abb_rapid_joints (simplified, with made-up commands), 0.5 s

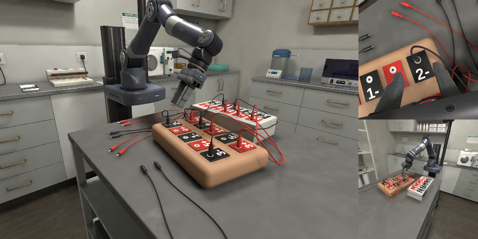R joints 4 60 47 -30 82 111, 639 -154 990, -16 -48 -86, -95 32 -1, 47. Torso joints 549. Base. Camera 1148 -602 1170, -70 63 -34, 66 75 2
MoveAbsJ [4.4,60.3,46.9,-29.9,81.9,111.0], v10, fine, tool0;
g_MoveTo 46.6;
Set_torso [549.2];
Set_base [0.0,0.0,0.0];

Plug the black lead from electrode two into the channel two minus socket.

MoveAbsJ [6.0,44.8,65.4,-10.0,72.7,104.3], v200, fine, tool0;
Set_base [-0.1,0.0,0.0];
